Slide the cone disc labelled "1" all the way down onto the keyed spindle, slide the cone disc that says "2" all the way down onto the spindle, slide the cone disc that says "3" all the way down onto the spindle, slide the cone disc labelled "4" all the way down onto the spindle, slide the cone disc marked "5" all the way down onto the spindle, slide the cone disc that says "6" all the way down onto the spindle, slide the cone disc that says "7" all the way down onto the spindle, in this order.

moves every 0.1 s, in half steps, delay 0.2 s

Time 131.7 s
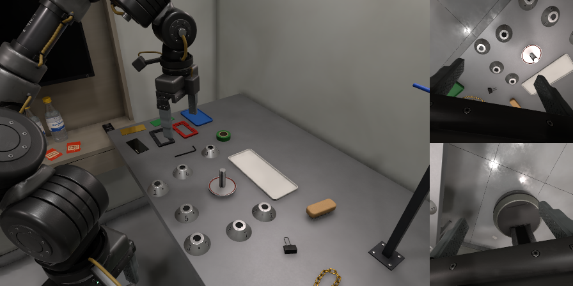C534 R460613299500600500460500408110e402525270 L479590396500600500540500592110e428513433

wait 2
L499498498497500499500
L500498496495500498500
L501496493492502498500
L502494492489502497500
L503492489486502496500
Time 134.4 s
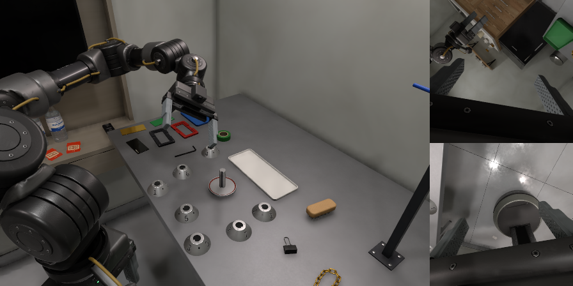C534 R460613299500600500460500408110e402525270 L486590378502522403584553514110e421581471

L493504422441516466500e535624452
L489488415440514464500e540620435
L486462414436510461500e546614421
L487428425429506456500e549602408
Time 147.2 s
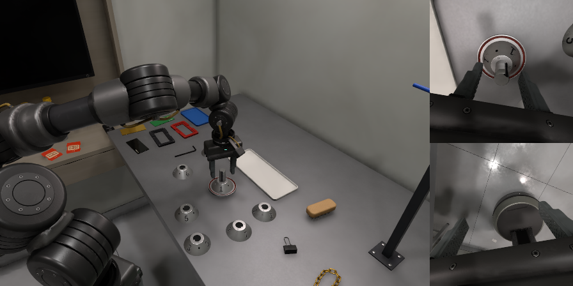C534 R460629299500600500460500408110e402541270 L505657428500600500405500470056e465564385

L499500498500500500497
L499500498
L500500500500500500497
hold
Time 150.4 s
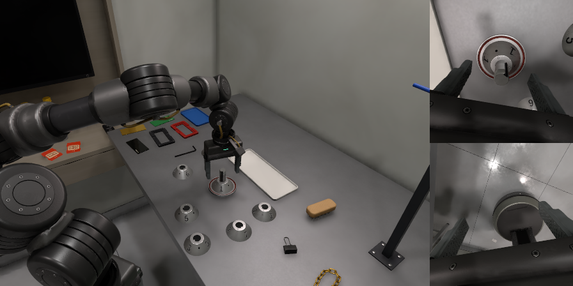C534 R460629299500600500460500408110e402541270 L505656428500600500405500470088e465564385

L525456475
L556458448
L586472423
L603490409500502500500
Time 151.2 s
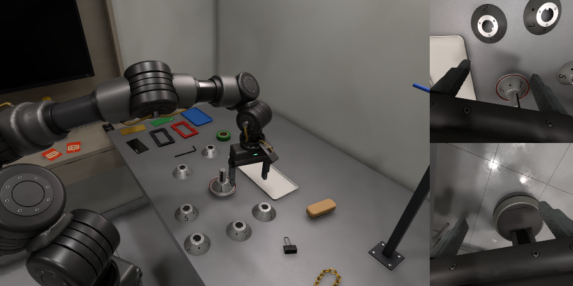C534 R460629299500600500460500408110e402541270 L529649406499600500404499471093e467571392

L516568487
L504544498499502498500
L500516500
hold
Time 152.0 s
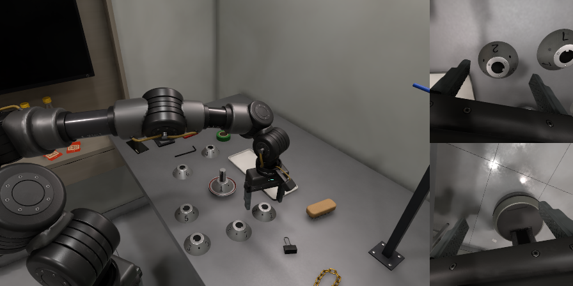C534 R460629299500600500460500408110e402541270 L535663401500600500404500472093e469583395

L497540499
L500538500
L500530500
L500520500
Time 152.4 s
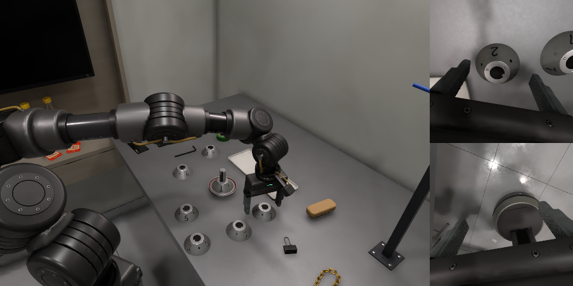C534 R460629299500600500460500408110e402541270 L535669400500600500405500470093e470588395

hold
L499504498
hold
L500506500500500500497
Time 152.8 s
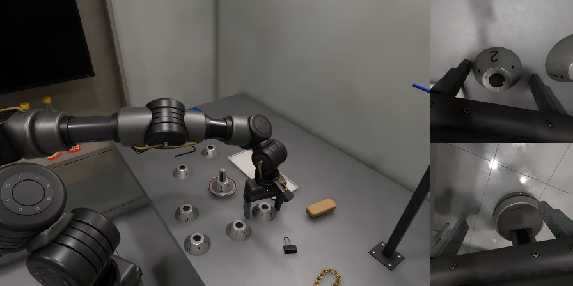C534 R460629299500600500460500408110e402541270 L535672401500600500405500470092e470590395

hold
L500504500500498500497
hold
L502504499500500500497
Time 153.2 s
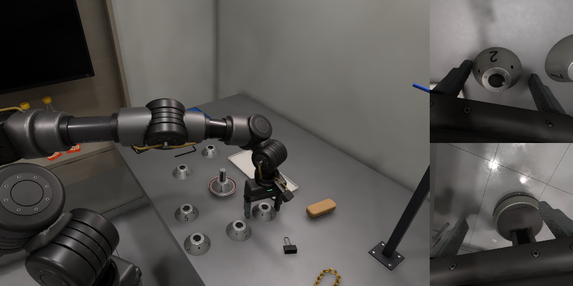C534 R460629299500600500460500408110e402541270 L535672401500600500405500470087e470590395

hold
L500504500500500500497
hold
L500506500500500500497
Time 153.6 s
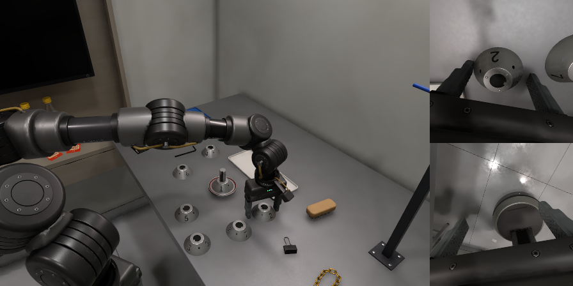C534 R460629299500600500460500408110e402541270 L535672401500600500405500470081e470590395

hold
L500504500500500500497
hold
L500506500500500500497
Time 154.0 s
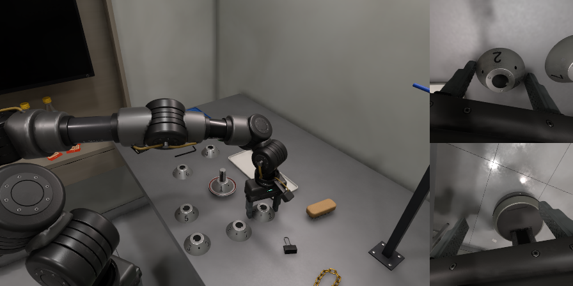C534 R460629299500600500460500408110e402541270 L535672401500600500405500470074e470590395

hold
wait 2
L500484500
L500460500
L498428501500492500500
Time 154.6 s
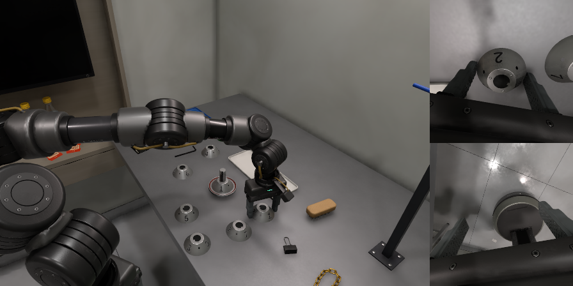C534 R460629299500600500460500408110e402541270 L535672401500600500405500470074e470589395

L493410504500484500500
L487420509500472500500
L482444517500464500500
L478466518500458500500
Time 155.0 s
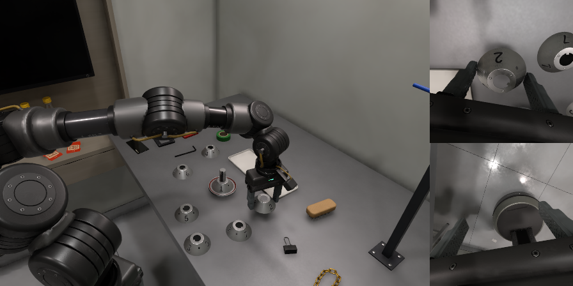C534 R460629299500600500460500408110e402541270 L535658401500600500407500462074e468576394

L477476521500458500500
L476482522501458502500
L474484523501458502500
L470490525500458500500
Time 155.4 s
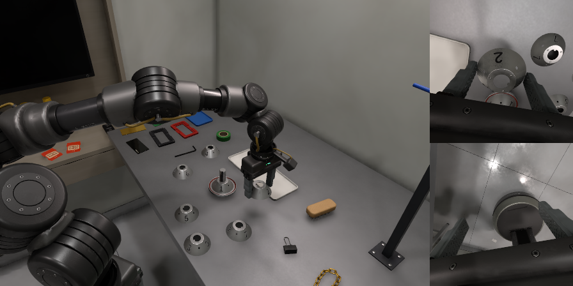C534 R460629299500600500460500408110e402541270 L530651405500600500422500437074e466567391

L469492528500458500500
L467496527500460500500
L466496530500460500500
L462498534500458500500
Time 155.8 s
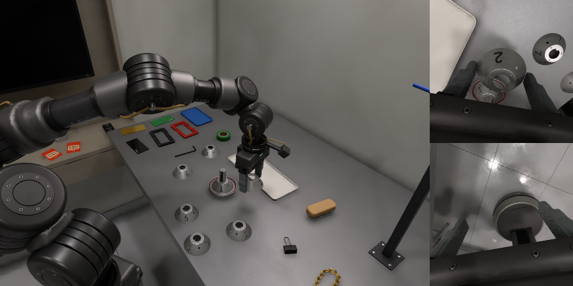C534 R460629299500600500460500408110e402541270 L524649411500600500444500417074e464560389

L458500536501458502500
L455500540501458502500
L452500542500458500500
L449508545502462499500
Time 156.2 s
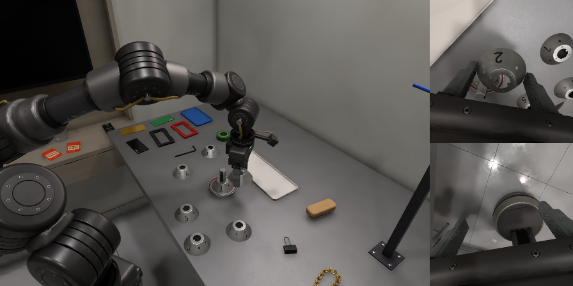C534 R460629299500600500460500408110e402541270 L516649418500600500471500404074e462554390

L452518542500468500500
L466532530501480502500
L482540517501490502500
L492530506
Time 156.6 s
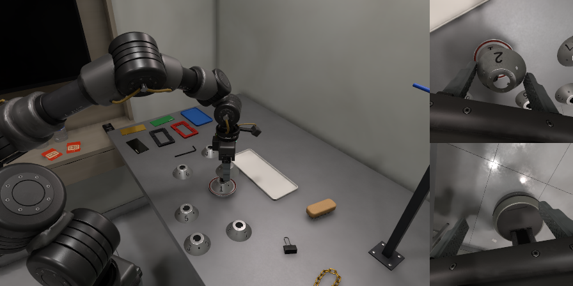C534 R460629299500600500460500408110e402541270 L507652426500600500497500400074e461552391

hold
L499500498
hold
hold
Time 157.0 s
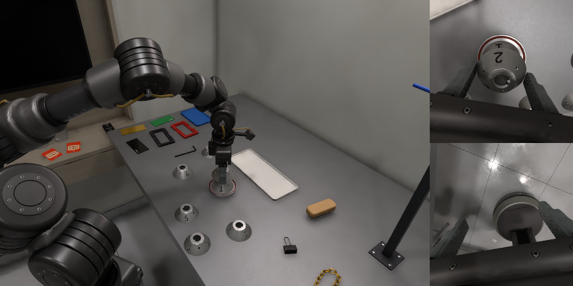C534 R460629299500600500460500408110e402541270 L505657428500600500499500400074e462555391

L500504500
L500506500
L497506499
L499506498
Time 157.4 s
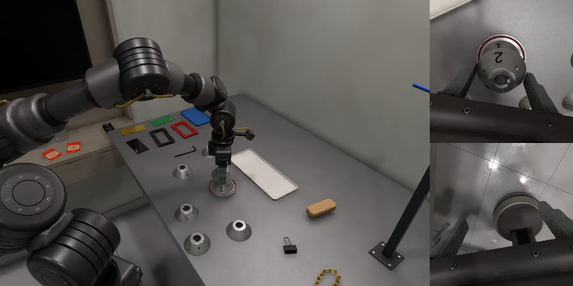C534 R460629299500600500460500408110e402541270 L505657428500600500499500400074e462555391

L500508500
L500508500
L500506500
L500502500
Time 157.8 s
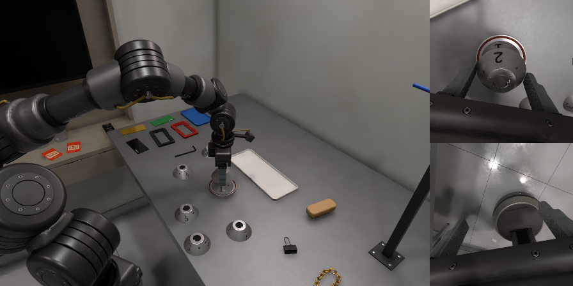C534 R460629299500600500460500408110e402541270 L505659428500600500499500400074e462556391

hold
hold
L500514500
L500530500
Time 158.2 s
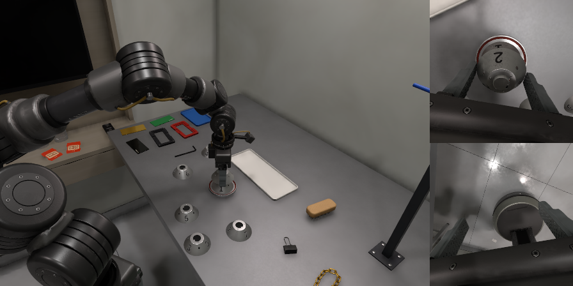C534 R460629299500600500460500408110e402541270 L505659428500600500499500400074e462557391

L500538500
L500536500
L499526498
L497516499499500498514
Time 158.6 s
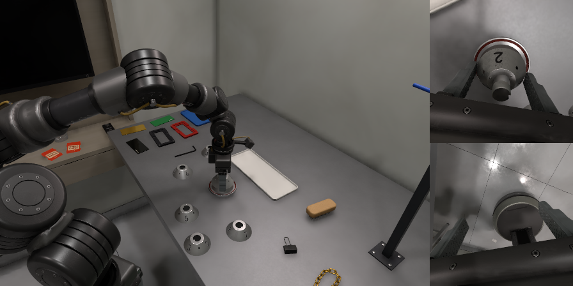C534 R460629299500600500460500408110e402541270 L505666428499600500499500400074e464561391

hold
hold
L500500500
hold
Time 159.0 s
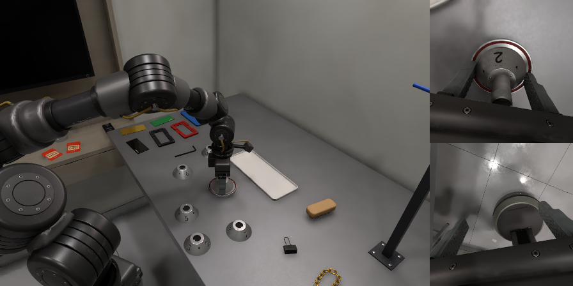C534 R460629299500600500460500408110e402541270 L505668428500600500499500400074e465563392

hold
hold
hold
hold
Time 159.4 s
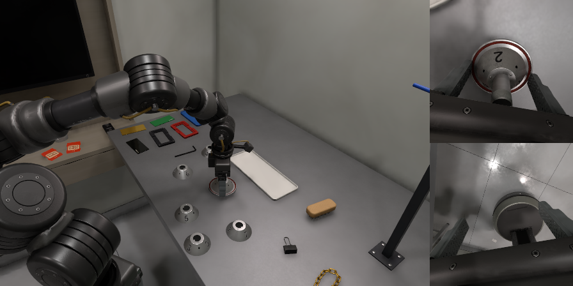C534 R460629299500600500460500408110e402541270 L505668428500600500499500400088e465563392

hold
L500472500
L499444498
L497420495
L494414485
L484428454
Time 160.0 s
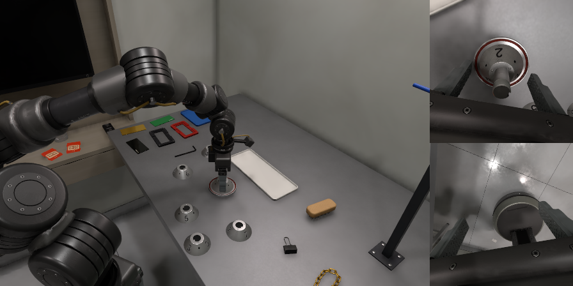C534 R460629299500600500460500408110e402541270 L505659427500600500499500400088e462556391

L473452419
L464474390e467456409
L459488377e465466401
L457496373e463476397
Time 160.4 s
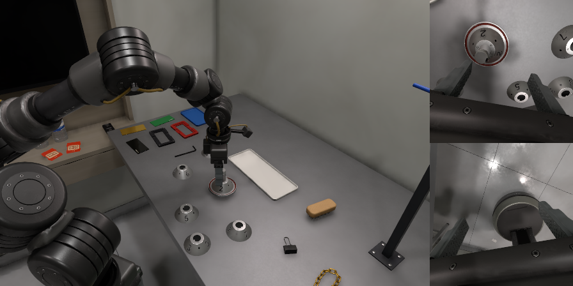C534 R460629299500600500460500408110e402541270 L500648413501600500499500400088e456546378

L458500375e462494386
L459504377e459502388
L460510383
L468532406
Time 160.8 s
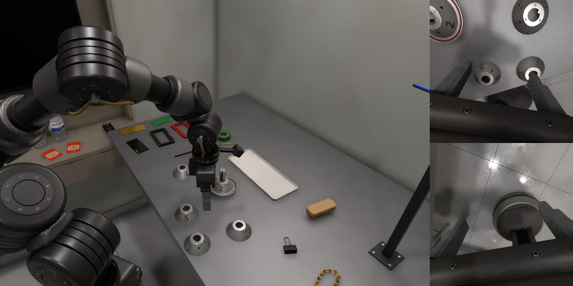C534 R460629299500600500460500408110e402541270 L492648387501600500499500400088e448543355

L477558435
L488572468
L496566488
L502540499500498500500
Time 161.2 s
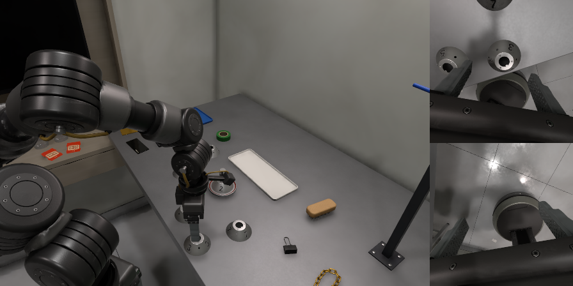C534 R460629299500600500460500408110e402541270 L486658373500600500499500400088e446549343

L500514500
L500500500500500500500
hold
L500500500
